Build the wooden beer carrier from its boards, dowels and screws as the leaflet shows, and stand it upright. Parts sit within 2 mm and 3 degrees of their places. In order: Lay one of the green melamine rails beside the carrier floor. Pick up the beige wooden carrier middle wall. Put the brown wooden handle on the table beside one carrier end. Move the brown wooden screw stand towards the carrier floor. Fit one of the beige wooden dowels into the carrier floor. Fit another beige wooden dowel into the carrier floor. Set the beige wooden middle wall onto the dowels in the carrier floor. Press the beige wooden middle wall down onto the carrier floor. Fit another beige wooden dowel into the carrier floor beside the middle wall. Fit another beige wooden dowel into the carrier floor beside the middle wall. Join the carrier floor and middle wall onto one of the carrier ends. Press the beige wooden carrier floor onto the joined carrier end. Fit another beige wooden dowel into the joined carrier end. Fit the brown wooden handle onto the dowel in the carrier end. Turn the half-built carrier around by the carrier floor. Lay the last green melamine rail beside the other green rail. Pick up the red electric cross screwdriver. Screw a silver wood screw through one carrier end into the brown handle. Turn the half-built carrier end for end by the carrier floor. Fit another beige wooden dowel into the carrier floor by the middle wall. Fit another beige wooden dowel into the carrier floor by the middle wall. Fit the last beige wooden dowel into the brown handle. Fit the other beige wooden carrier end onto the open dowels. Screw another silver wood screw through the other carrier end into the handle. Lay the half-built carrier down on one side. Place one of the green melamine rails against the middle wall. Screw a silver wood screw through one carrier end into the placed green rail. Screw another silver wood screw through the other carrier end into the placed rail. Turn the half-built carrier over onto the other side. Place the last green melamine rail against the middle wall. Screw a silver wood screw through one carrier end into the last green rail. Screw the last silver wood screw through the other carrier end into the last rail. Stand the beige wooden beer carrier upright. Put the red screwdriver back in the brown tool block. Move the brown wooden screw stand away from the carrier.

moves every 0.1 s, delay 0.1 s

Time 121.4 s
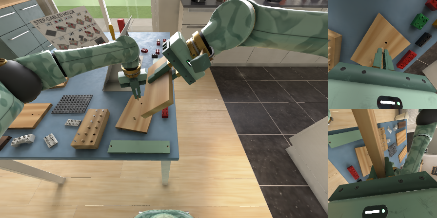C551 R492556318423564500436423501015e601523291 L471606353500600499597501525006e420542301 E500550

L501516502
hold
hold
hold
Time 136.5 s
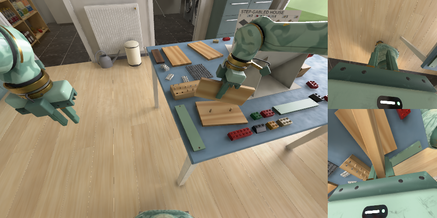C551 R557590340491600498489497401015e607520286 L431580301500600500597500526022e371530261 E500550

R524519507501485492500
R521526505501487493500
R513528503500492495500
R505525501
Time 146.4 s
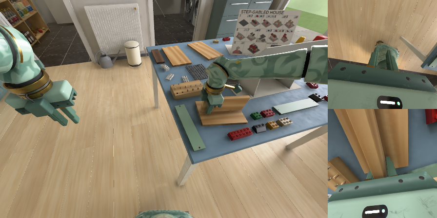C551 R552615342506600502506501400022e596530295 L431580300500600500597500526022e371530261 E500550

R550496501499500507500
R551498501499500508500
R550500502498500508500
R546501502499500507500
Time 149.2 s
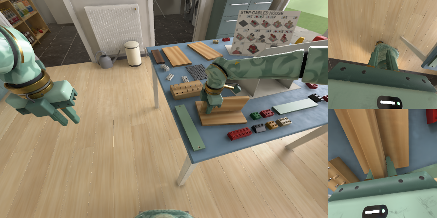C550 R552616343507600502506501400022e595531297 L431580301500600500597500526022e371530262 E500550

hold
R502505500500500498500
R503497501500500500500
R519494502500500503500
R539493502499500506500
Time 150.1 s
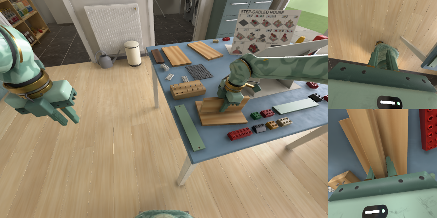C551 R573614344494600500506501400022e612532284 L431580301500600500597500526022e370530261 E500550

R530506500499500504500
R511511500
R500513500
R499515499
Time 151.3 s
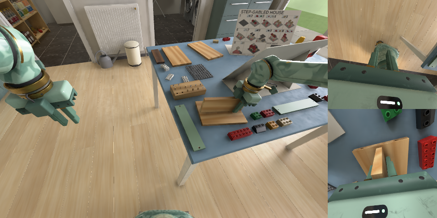C551 R583615344491600501506501400022e615534282 L431580300500600500597500526022e370530261 E500550

R451495495500500491500
R451497496500500491500
R452499497501500492500
R455501496501500492500
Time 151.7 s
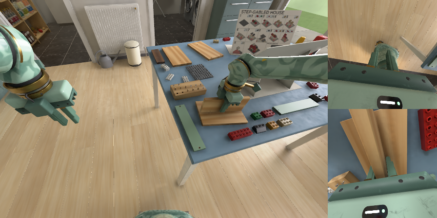C551 R563614343504600500506500400022e602530292 L431580301500600500597500526022e371530261 E500550

R471506497500499495500
R489512498
R500515499
R502515499
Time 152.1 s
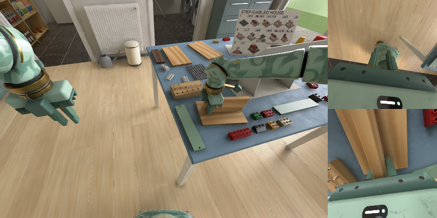C551 R552616342509600501507501400022e595531296 L431580301500600500597500526022e371530261 E500550

R502516499
R503516499
hold
hold
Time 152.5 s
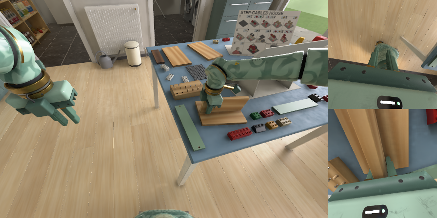C550 R552616343507600502507502400022e596532297 L431580301500600500597500526022e371530262 E500550

R502506499499500498500e496498502
R503497500500500500500
R520494502500500503500
R539493502500500506500
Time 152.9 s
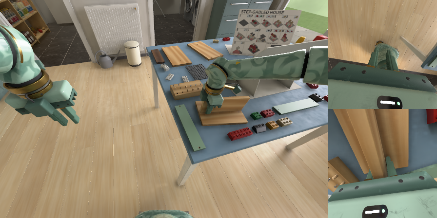C551 R553615342505600502507501400022e599530294 L431580300500600500597500526022e371529260 E500550

R550495501499500507500
R551498501498500507500
R550499502498500508500
R546501501499500508500
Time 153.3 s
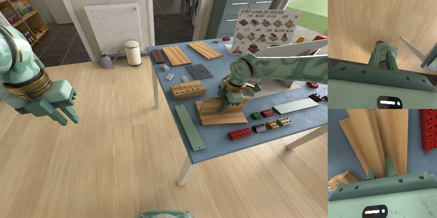C551 R573614343495600500507500400022e612532285 L431580300500600500597500526022e370530261 E500550

R530506500
R512512500
R500513500
R499515500499500500500
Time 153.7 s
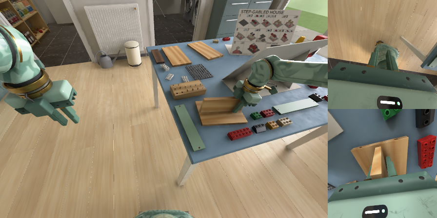C551 R583615344489599500507501400022e616534282 L431580301500600500597500526022e370530261 E500550

R499516499
R498516499
hold
hold
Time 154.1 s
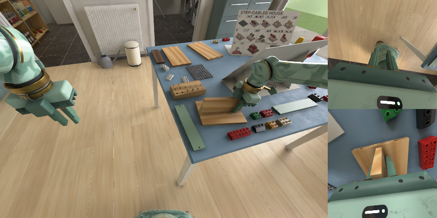C550 R584616345490600501506501400022e616535283 L431580301500600500597500526022e371530262 E500550

R498506499499500501500
R496497500500500500500
R479494499500500497500
R460493497500500494500
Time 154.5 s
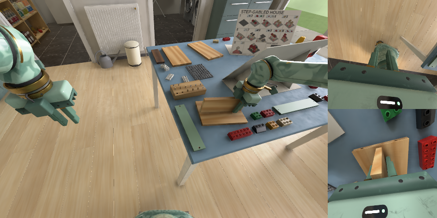C551 R583616344491600501506501400022e616534282 L431580300500600500597500526022e370529261 E500550

R451495496500499492500
R451497496500499491500
R452499496500500491500e462490524
R455501496500500492500
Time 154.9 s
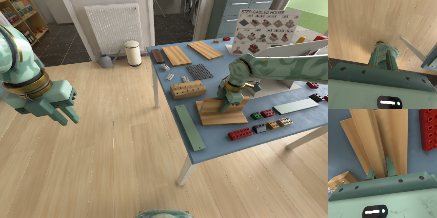C551 R565614343502600501507500400022e606531290 L431580301500600500597500526022e371529261 E500550

R471506497500500495500
R489513499
R500515500
R502515499
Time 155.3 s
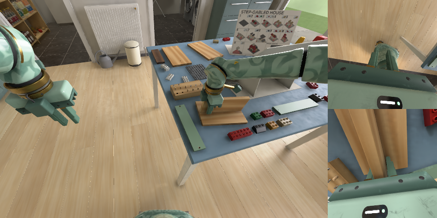C551 R552616342510600500506500400022e595530296 L431580301500600500597500526022e371530261 E500550

R503517499
hold
hold
R502506500499500498500
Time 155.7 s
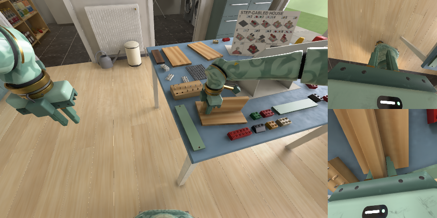C550 R552617343507600502506501400022e595531297 L431580301500600500597500526022e371530262 E500550

R503497500500500500500
R520494502500500503500
R539493502499500506500
R550495501499500507500
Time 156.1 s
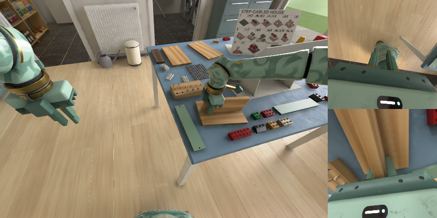C551 R557615343503600501506501400022e602531292 L431580300500600500597500526022e371529260 E500550

R551498502499500508500
R550499502499500508500
R546501501499500508500
R530506500
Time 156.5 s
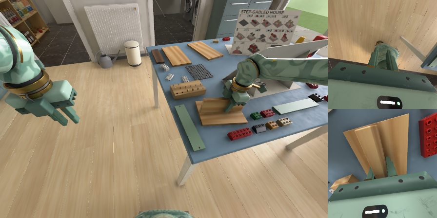C551 R578614344491600500507501400022e615533283 L431580301500600500597500526022e371530261 E500550

R511512500
R500513500
R499515499
R499517499
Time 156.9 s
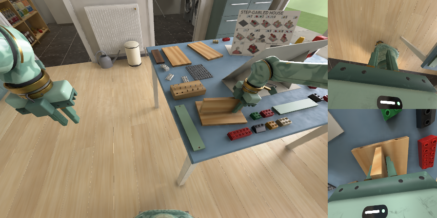C550 R584616345489599501506501400022e616535283 L431580301500600500597500526022e371530261 E500550

hold
hold
hold
R498506499499500501500
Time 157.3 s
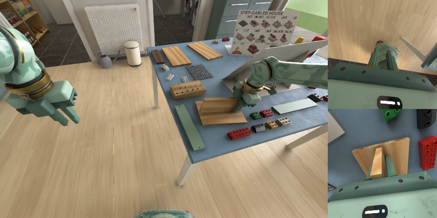C550 R584617345490600501506502400022e616535283 L431580301500600500597500526022e371530262 E500550

R496497500500500500500
R479494499500500497500
R460493497500500494500
R451495496500499492500
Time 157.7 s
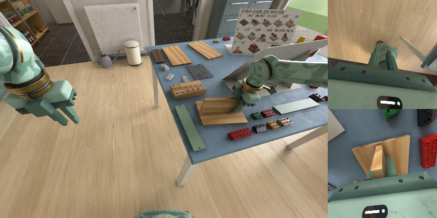C551 R578615344494600501506501400022e612533285 L431580301500600500597500526022e370529261 E500550

R451497496500499491500
R452499496500500491500e462489524
R455501496500500492500e461492522
R471506497500500495500e474501514
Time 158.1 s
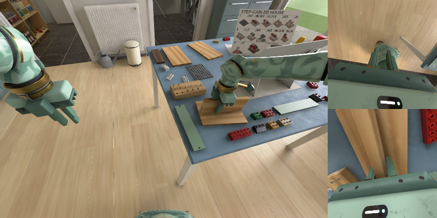C551 R558614343507600501507500400022e597529295 L431580301500600500597500526022e371530261 E500550

R489513498
R500515500
R502516499
R503517499
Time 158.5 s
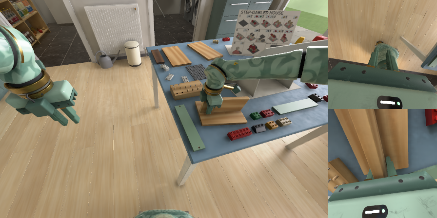C550 R552617343508600502506501400022e595531297 L431580301500600500597500526022e371530262 E500550

hold
hold
R502506499499500498500
R503497500500500500500
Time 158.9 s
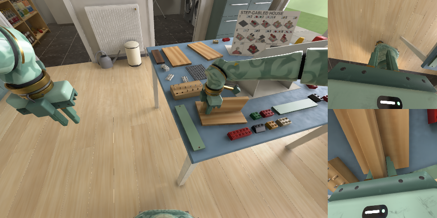C550 R552617343507600502506501400022e595531297 L431580301500600500597500526022e371530262 E500550

R519494502500500503500
R539493502500500506500
R550495501499500507500
R551498501498500508500
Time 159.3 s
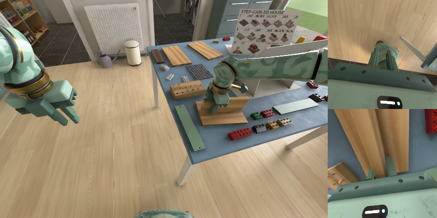C551 R560615343502600502506501400022e602531292 L431580301500600500597500526022e371530261 E500550

R550500502498500508500
R547501502499500508500
R530506500
R511511499
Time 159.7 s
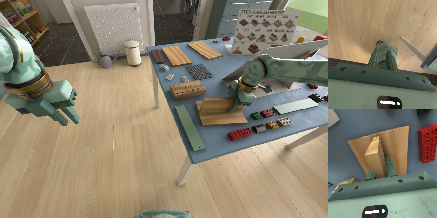C551 R580615344490600500506500400022e615534283 L431580301500600500597500526022e371530261 E500550

R500513500500500500500
R499516500
R499517499
hold
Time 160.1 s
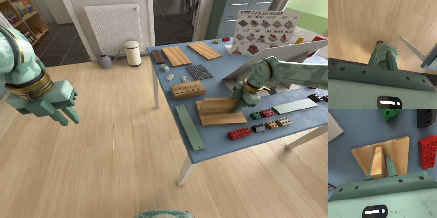C550 R584617345489599501506502400022e616536283 L431580301500600501597500526022e371530262 E500550

hold
hold
R499506499499500501500
R496497500500500500500
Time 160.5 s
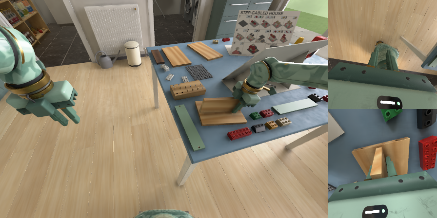C550 R584617345490600501506502400022e616535283 L431580301500600500597500526022e371530262 E500550

R479494499500500497500
R460493497500500494500
R451495496500499492500
R451497496500499491500
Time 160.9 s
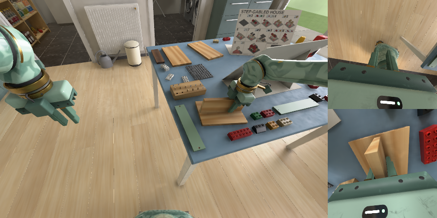C551 R575615344495600501506501400022e612533285 L431580301500600500597500526022e370530261 E500550

R452499496500500491500e463491524
R455501496500500492500e462493522
R471506497500500495500
R490512499
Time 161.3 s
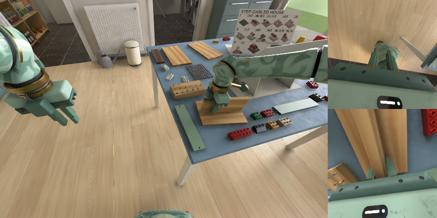C551 R554615342509600501507500400022e595529296 L431580300500600500597500526022e371529261 E500550

R500515500
R502515499
R503517499
hold
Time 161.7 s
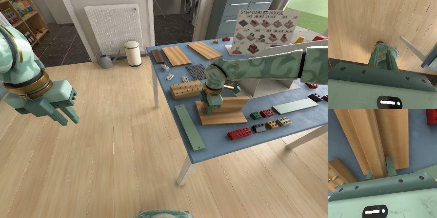C550 R552617343508600502506501400022e595531297 L431580301500600500597500526022e371530262 E500550

hold
R502506500499500498500
R503497501500500500500
R520494502500500503500
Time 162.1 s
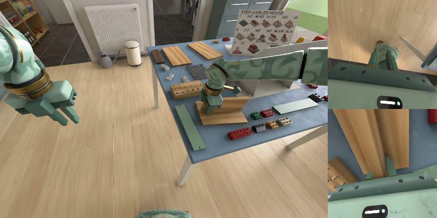C551 R552616342507600501507501400022e596531296 L431580301500600500597500526022e371530261 E500550

R539493502499500506500
R549495501499500507500
R551498501499500508500
R550500501499500508500
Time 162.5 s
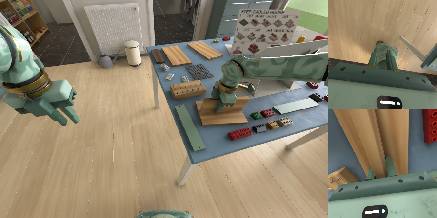C551 R565614343499600501507501400022e606531290 L431579300500600500597500526022e370529261 E500550

R546501501499500508500
R529506501499500505500
R511511500
R500513500
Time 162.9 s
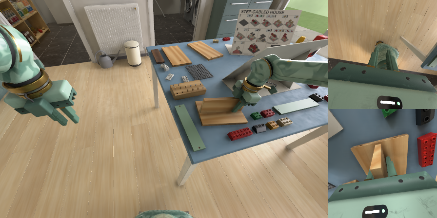C551 R583616344488599500507500400022e615535282 L431579301500600500597500526022e370529261 E500550

R499515499
R499517499
hold
hold
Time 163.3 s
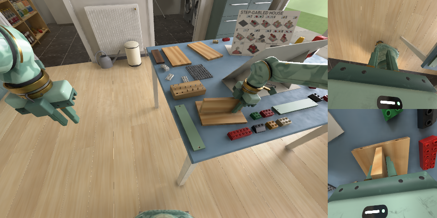C550 R584617345490599501506502400022e615535283 L431580301500600500597500526022e371530262 E500550

hold
R499506499499500501500
R496497500500500500500
R479494500500500497500
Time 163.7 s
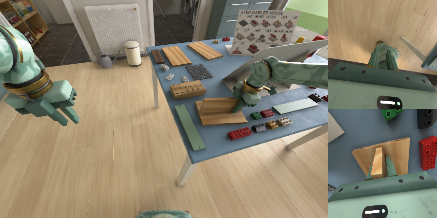C551 R584616344491600501506501400022e616534282 L431580301500600500597500526022e371530261 E500550

R461492497500500494500
R452495495500500491500
R451497495500500491500e467489523
R451499496500500491500
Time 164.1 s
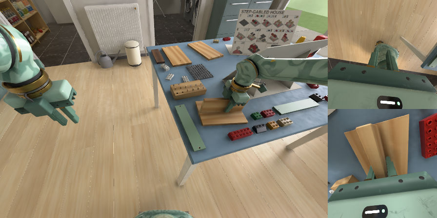C551 R571614343499600501506501400022e609532287 L431579300500600500597500526022e371529261 E500550

R455500496500499492500
R472508497500499495500
R490513499
R499515499
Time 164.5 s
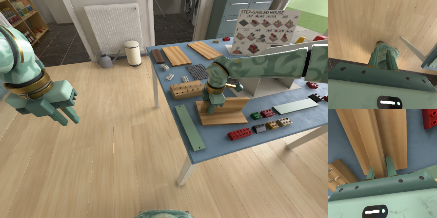C551 R553616342510599501507500400022e595530296 L431580301500600500597500526022e371530261 E500550

R501515499
R502517499
hold
hold
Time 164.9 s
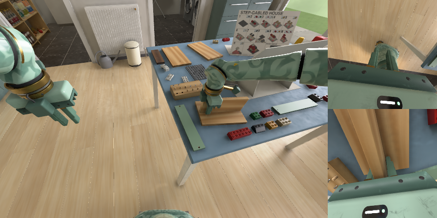C550 R552617343507600502507501400022e595532297 L431580301500600500597500526022e371530262 E500550

R502506499499500498500
R503497501500500500500
R520494502500500503500
R539493502499500506500
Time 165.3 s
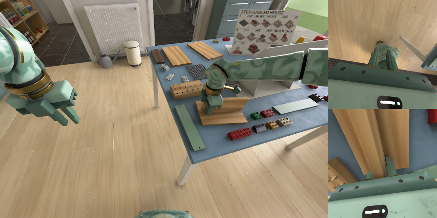C551 R552617342506600501507501400022e596531295 L431580301500600500597500526022e371530261 E500550

R549495501499500507500
R550497501499500508500
R550499501499500508500
R547501501499500507500
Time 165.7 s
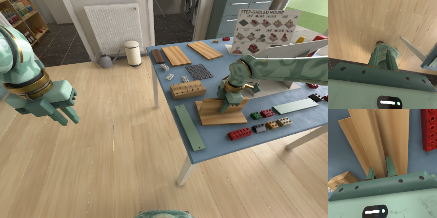C551 R570615344496600501507501400022e609532287 L431580301500600500597500526022e370530261 E500550

R529506500499500505500
R510511500
R500513500
R500515500
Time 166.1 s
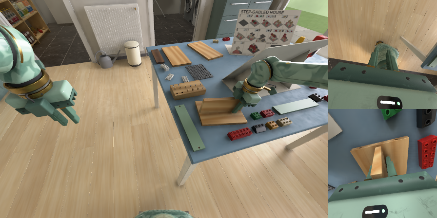C551 R583617345488599500507501400022e616536282 L431580301500600500597500526022e371530261 E500550

R499516499
R499516499
hold
hold
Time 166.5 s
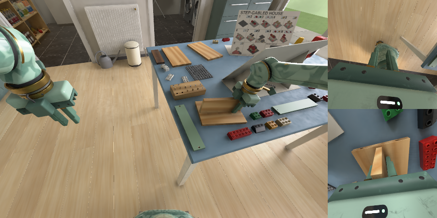C550 R584617345490599501506502400022e616536283 L431580301500600500597500526022e371530262 E500550

R498506499499500501500
R496497500500500500500
R479494499500500497500
R460492497500500494500
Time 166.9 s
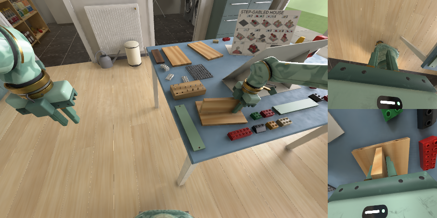C551 R582616344491600501506502400022e614534283 L431580300500600500597500526022e370529260 E500550

R451494496500500492500e472488522
R451497496500500491500
R453500496500500491500
R456501496500500492500
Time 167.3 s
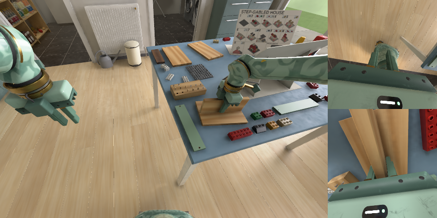C551 R565614343502600501506501400022e605530290 L431580301500600500597500526022e371530261 E500550

R471507497500499495500
R489513498
R500515499500500500500
R502515499
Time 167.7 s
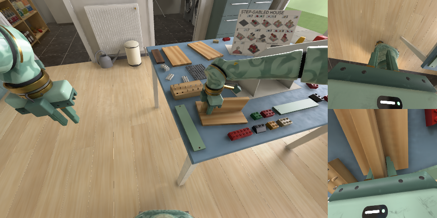C551 R552617342509600501507501400022e595531296 L431580301500600500597500526022e371530261 E500550

R502516499
R503516499
hold
hold
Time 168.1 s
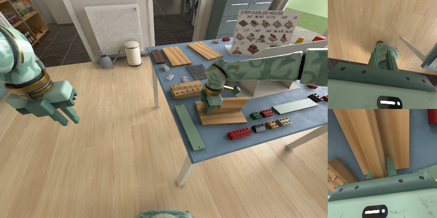C550 R552617343507600502507501400022e595532297 L431580301500600500597500526022e371530262 E500550

R502506500499500498500
R503497501500500500500
R520494502500500502500
R539493502499500505500
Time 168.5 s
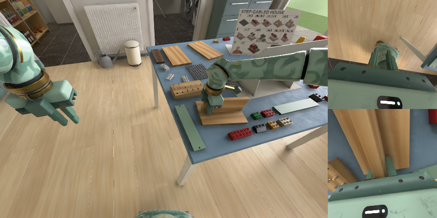C551 R555616343504600502507501400022e599531294 L431580300500600500597500526022e371529260 E500550

R549495501499500507500
R551497501499500508500
R550500501498500508500
R546502501498500508500
